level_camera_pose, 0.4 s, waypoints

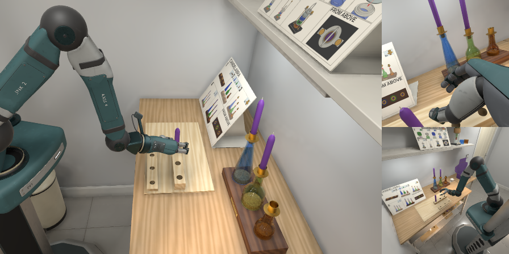R -1 643 774, 41 50 76, 88 0 -47, 46, tips 15 16 125, 21 77 125, 4 77 125. Base. Camera 793, 4 59 81, 100 -7 0
R500661444541550576588500453046t500500500i500500500m500500500 B500500500

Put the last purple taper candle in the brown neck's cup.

R495667453534550580592501460046
